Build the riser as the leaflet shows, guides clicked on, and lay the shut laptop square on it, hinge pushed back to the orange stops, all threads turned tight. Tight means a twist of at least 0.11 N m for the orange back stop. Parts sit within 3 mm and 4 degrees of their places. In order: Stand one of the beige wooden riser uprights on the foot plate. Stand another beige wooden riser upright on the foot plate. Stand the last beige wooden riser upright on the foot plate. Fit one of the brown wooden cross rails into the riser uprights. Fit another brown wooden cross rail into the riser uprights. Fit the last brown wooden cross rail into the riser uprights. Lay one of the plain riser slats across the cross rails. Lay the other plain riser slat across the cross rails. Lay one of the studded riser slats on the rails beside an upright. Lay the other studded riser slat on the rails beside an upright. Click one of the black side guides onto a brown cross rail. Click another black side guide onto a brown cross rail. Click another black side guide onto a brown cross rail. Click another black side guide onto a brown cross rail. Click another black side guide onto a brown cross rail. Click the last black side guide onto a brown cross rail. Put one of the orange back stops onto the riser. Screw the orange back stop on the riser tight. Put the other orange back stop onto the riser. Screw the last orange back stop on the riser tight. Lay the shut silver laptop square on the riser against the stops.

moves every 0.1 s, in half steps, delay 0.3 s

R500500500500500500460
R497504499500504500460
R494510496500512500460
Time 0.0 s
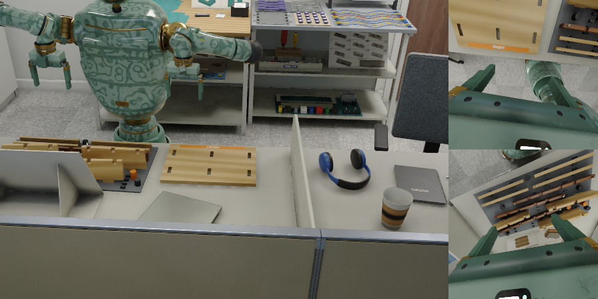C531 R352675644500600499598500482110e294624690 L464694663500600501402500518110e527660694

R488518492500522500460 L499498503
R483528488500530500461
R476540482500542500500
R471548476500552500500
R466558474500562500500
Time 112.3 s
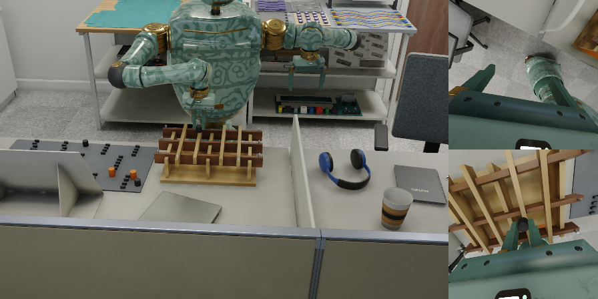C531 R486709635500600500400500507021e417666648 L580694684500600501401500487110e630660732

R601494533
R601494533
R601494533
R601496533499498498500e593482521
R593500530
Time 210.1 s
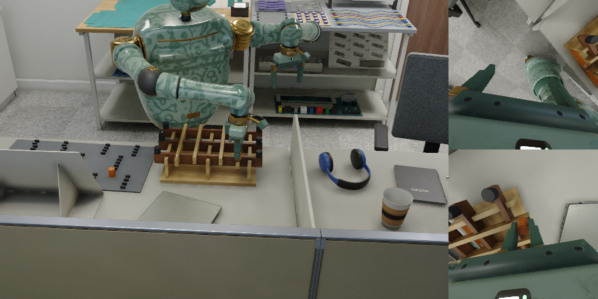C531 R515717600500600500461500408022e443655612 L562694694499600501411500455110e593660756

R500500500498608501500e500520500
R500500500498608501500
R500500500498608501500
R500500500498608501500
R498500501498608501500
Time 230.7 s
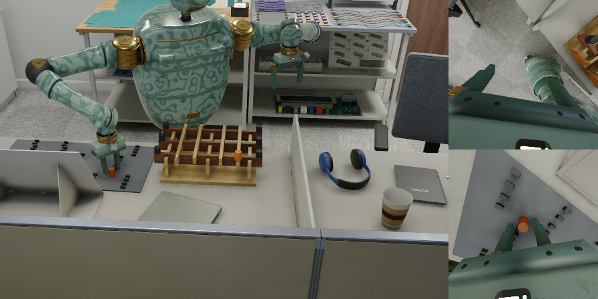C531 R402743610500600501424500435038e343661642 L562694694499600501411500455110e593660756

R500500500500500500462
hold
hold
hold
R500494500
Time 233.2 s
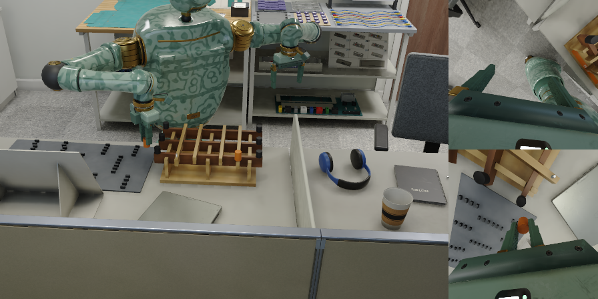C531 R440708605500600500575500434022e368653616 L562694694499600501411500455110e593660756

R560492492501420497500
R555494495499426498500
R546496494499438498500
R536500497500452500500
R523514498500470500500
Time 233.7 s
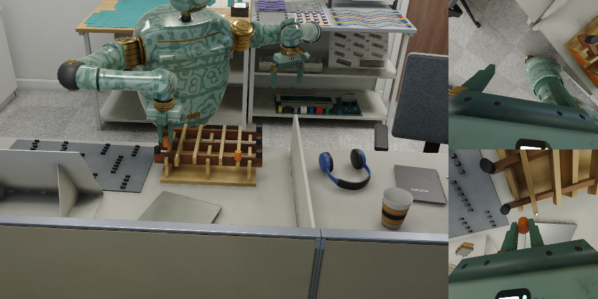C531 R457706603501600500600499503022e384649609 L562694694499600501411500455110e593660756

R511528499499484498500
R502524499
hold
hold
hold
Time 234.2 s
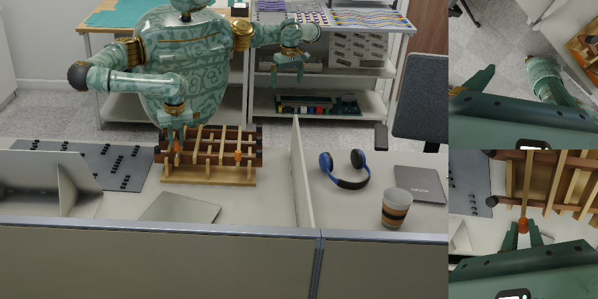C531 R462710602501600500596499528022e389650607 L562694694499600501411500455110e593660756

hold
R500506500
R500512500499500503500
R500514500
R500510500500500500500
R498508501
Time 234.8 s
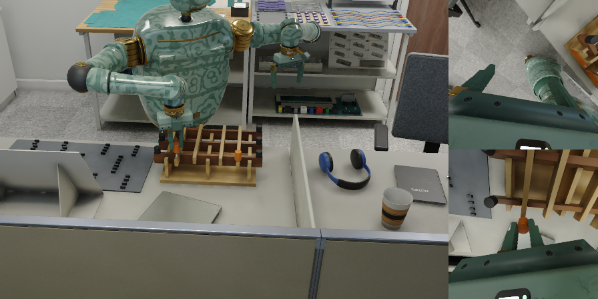C531 R462712602500600500596500528022e389650607 L562694694499600501411500455110e593660756

R498508501
R498510501
R500510500
R500510500
R501508502
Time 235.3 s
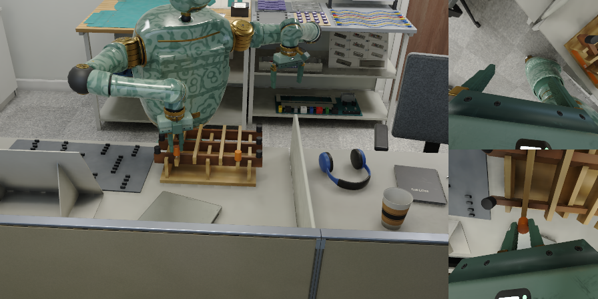C531 R462714602500600500596500528022e390652607 L562694694499600501411500455110e593660756

hold
hold
R499504503500544500500
R499504503500588500500
R499504503501606502500
R499504503501608502500
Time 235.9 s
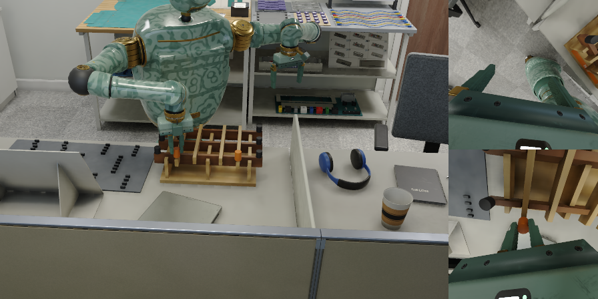C531 R462715602500600500597500525022e390653607 L562694694499600501411500455110e593660756

R499504503500608500500
R499504503500608500500
R499504503500608500500
R501504502498608501500
R501504502498608501500
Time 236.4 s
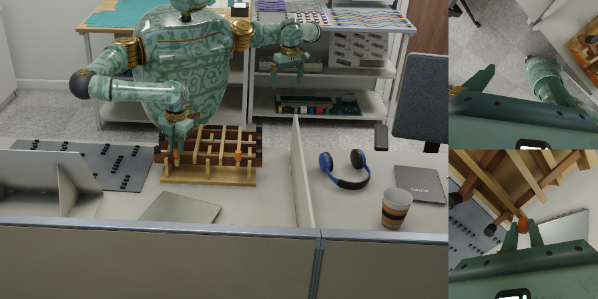C531 R462715602500600500575500434022e389658606 L562694694499600501411500455110e593660756

R498504501500608500500
R498504501500608500500
R498504501498608501500
R501504502498608501500
R501504502498608501500
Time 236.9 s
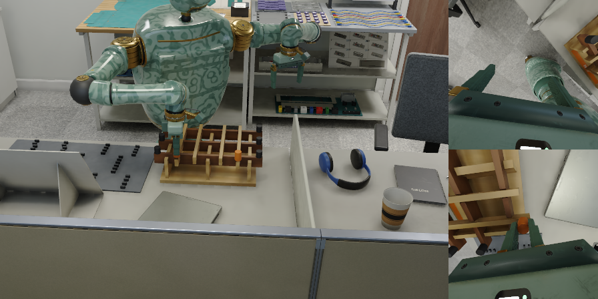C531 R462715602500600500487500401022e389663607 L562694694499600501411500455110e593660756

R499504503498608501500
R498504501498608501500
R498504501500608500500
R501504502500608500500
R501504502500608500500
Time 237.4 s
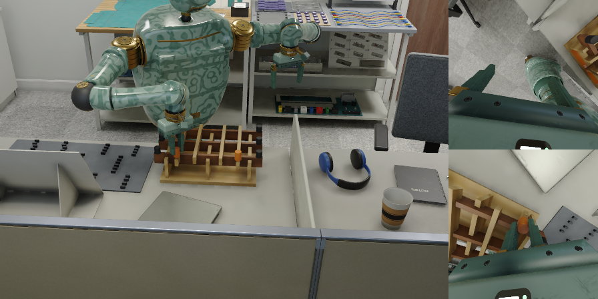C531 R462716602500600500410500457022e390669607 L562694694499600501411500455110e593660756

R499504503500608500500
R499504503500608500500
R501504502501608502500e503508503
R501504502501608502500e503496501
R499504503498608501500e500498500
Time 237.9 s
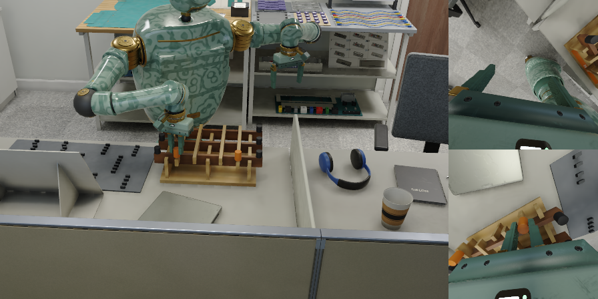C531 R462716602501600500414501551022e391675608 L562694694499600501411500455110e593660756

R499504503498608501500e498504501
R500504500500600500500
R500504500500564500500
hold
R500504500500506500500
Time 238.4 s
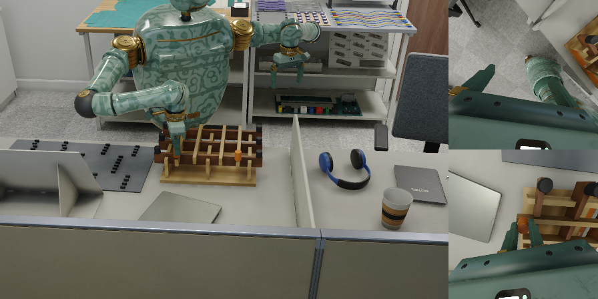C531 R462716602500600500503500600022e391675608 L562694694499600501411500455110e593660756

hold
hold
R501504502500500500510
R501504502500500500508
hold
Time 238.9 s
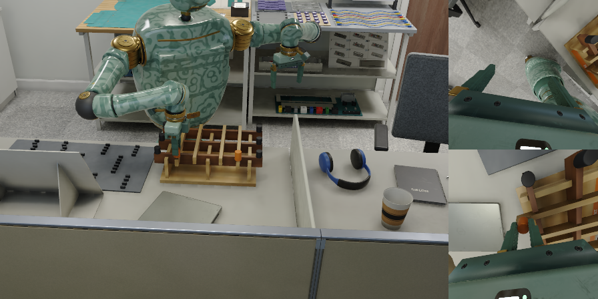C531 R462716602500600501515500599022e391676609 L562694694499600501411500455110e593660756

R498500501
R498498501497492499500
R500498500499454498500
R500498500502416499500
R500498500500396500500
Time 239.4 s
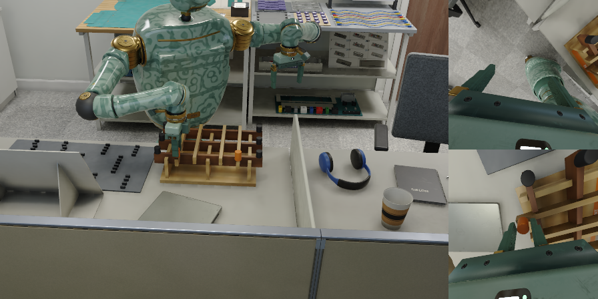C531 R462716602500600500514500599030e391676609 L562694694499600501411500455110e593660756

R500500500500392500500
R499500503502392499500
R498498501502392499500
R498498501500390500500
R500498500500390500500
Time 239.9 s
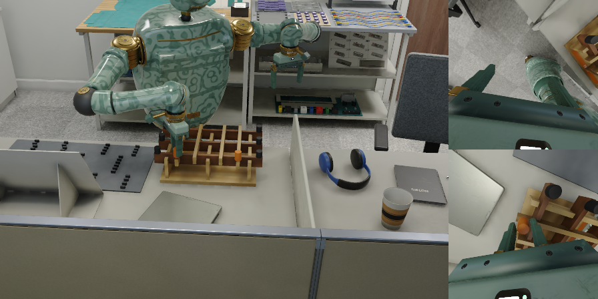C531 R462716602500600500437500578030e390670608 L562694694499600501411500454110e593660756

R501500502502392499500
R500500500502392499500
R498498501502392499500
R499498503502392499500
R501498502501392497500
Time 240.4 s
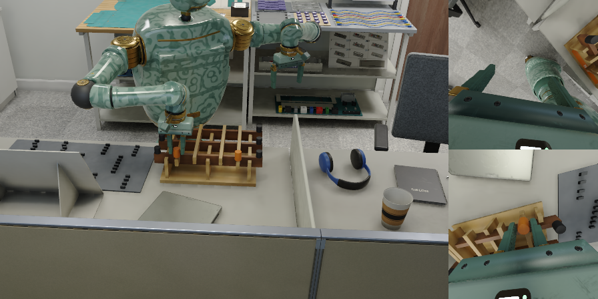C531 R462716602500600500402500478030e390663607 L562694694499600501411500455110e593660756

R500500500501392497500
R498500501500392500500
R498498501500392500500
R501498502502390499500
R500498500502392499500
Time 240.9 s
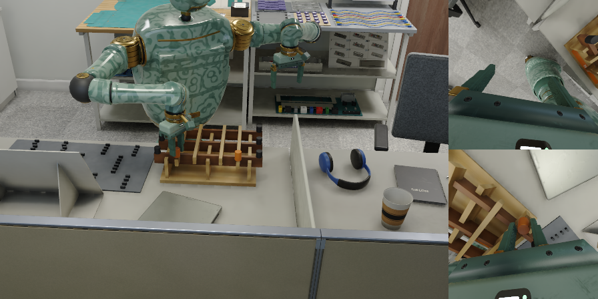C531 R462716602500600500456500410030e390657607 L562694694499600501411500455110e593660756

R498498501502392499500
R498498501502392499500
R498500501502390499500
R500500500501392497500
R500498500499392498500
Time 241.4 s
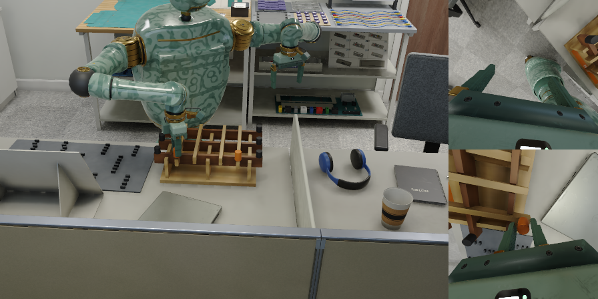C531 R462716602500600500553500415030e390652607 L562694694499600501411500455110e593660756

R498498501500392500500
R500498500500392500500
R500500500502398499500
R500500500502436499500
R498500501500476500500
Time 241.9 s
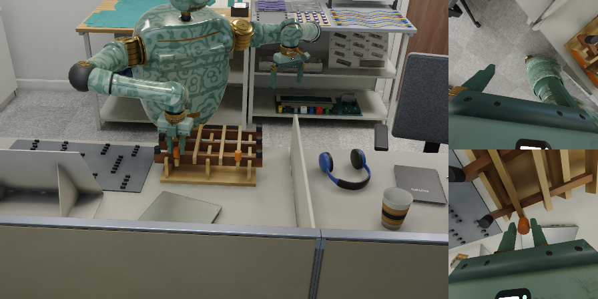C531 R462716602500600500600500499030e391648607 L562694694499600501411500455110e593660756

hold
hold
R500498500500502500486
hold
hold
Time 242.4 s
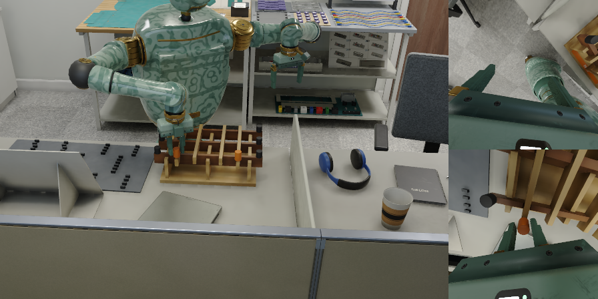C531 R462716602500600500593500538030e391647607 L562694694499600501411500455110e593660756

hold
R501498502500508500500
R501498502500544500500
R499500503500584500500
R498500501500604500500
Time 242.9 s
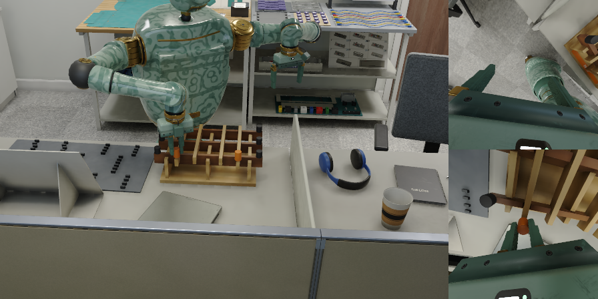C531 R462716602500600500595500531022e391647607 L562694694499600501411500455110e593660756

R500500500500608500500
R500500500498610501500
R500498500498610501500
R499500503498608501500
R498500501498608501500
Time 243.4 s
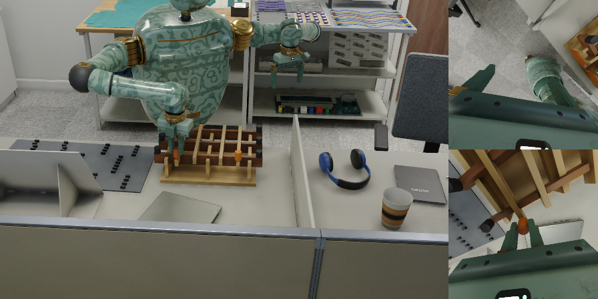C531 R462716602500600500586500448022e390651607 L562694694499600501411500455110e593660756

R500500500498608501500
R501500502498608501500
R501500502498608501500
R501500502498610501500
R499500503498610501500
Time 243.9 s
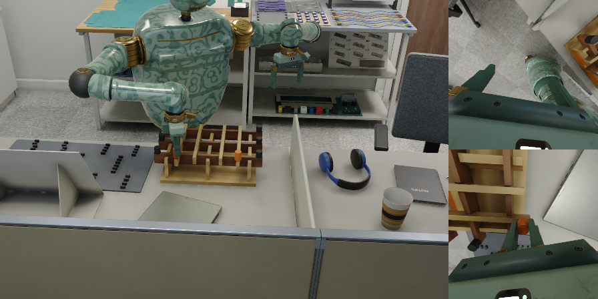C531 R462716602500600500502500400022e390656607 L562694694499600501411500455110e593660756

R499500503500608500500
R499500503500608500500
R501500502500608500500
R501500502500608500500
R501500502500608500500
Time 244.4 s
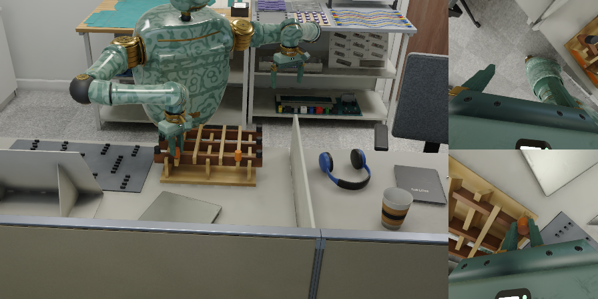C531 R462716602500600500412500453022e389661607 L562694694499600501411500455110e593660756

R501500502500608500500
R501500502501610502500
R501500502500610500500
R499500503500608500500
R498500501500608500500
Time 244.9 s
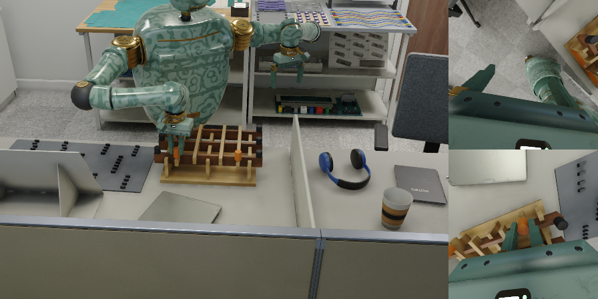C531 R462717602500600500413500550022e390667607 L562694694499600501411500455110e593660756

R498500501500608500500
R500500500500608500500
R501498502500602500500
R501498502500564500500
R501500502500524500500
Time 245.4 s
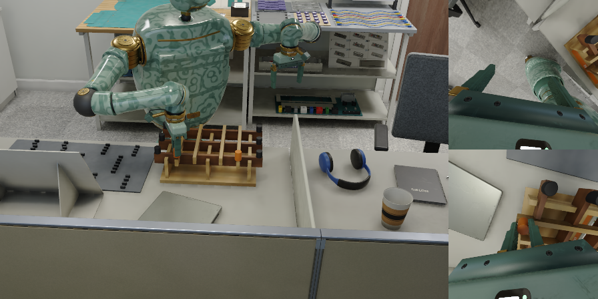C531 R462717602500600500486500599022e391674608 L562694694499600501411500455110e593660756

R500500500
hold
R498498501500500500510
R498498501500500500508
R500500500500492500500
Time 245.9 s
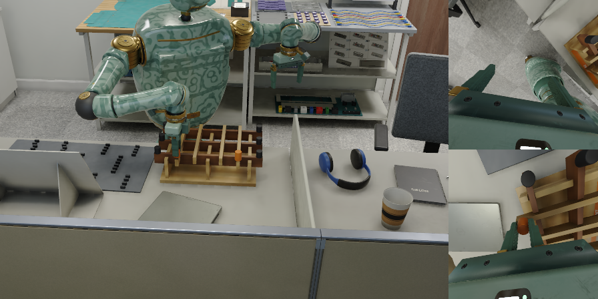C531 R462717602500600500515500599022e391676609 L562694694499600501411500455110e593660756

R500500500500454500500
R500498500502414499500
R499498503502396499500
R499500503502392499500
R501500502500390500500
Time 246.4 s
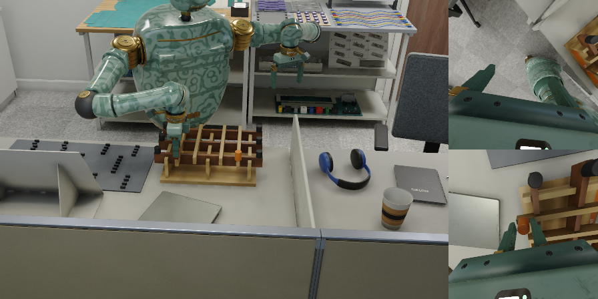C531 R462717602500600500482500598030e391674608 L562694694499600501411500455110e593660756

R500498500500392500500
R498498501502392499500
R498498501502392499500
R500498500502392499500
R501498502502392499500
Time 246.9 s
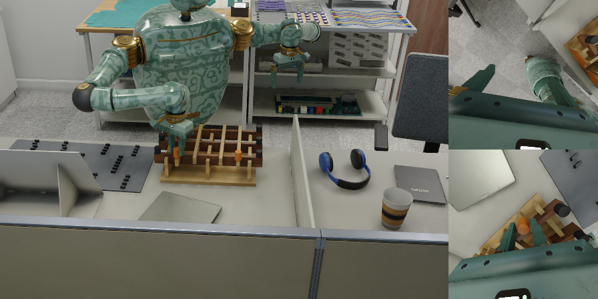C531 R462717602500600500407500538030e390667607 L562694694499600501411500455110e593660756

R501498502501392497500
R498500501501392497500
R498500501500390500500
R500498500500390500500
R501498502502392499500
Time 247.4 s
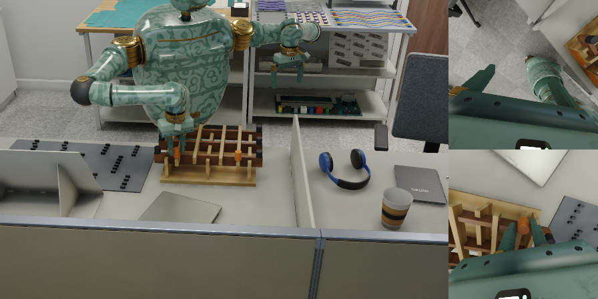C531 R462717602500600500418500442030e389661607 L562694694499600501411500455110e593660756

R499498503502392499500
R498498501501392497500
R498498501501392497500
R498500501502392499500
R500500500500392500500
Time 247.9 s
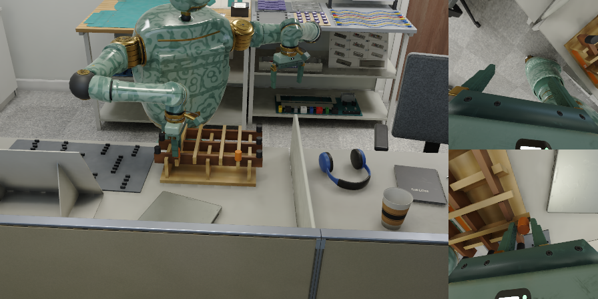C531 R462717602500600500506500400030e390655607 L562694694499600501411500455110e593660756

R500500500500392500500
R500498500502390499500
R500498500502390499500
R498498501500392500500
R498498501500392500500
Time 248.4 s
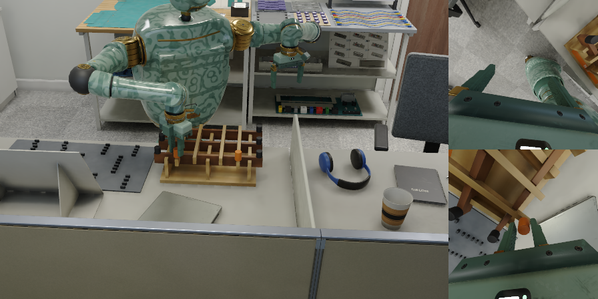C531 R462717602500600500587500452030e390651607 L562694694499600501411500455110e593660756

R498498501502400499500
R500500500502436499500
R500500500500476500500
hold
hold
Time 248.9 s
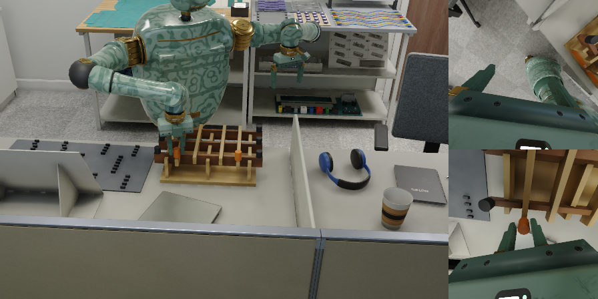C531 R462717602500600500593500537030e391647607 L562694694499600501411500455110e593660756

hold
hold
R499500503500500500486
hold
hold
hold
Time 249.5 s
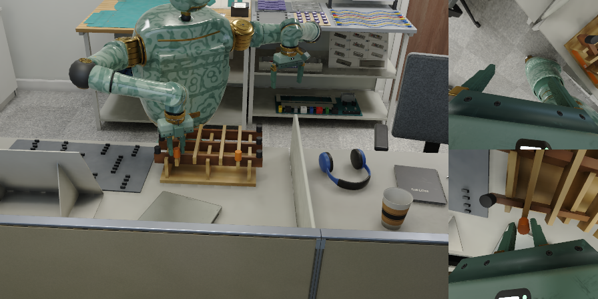C531 R462717602500600500593500537022e391647607 L562694694499600501411500455110e593660756

R500500500500524500500
R500500500500568500500
R500500500500598500500
R498500501500606500500
R498500501498608501500
R499500503498610501500
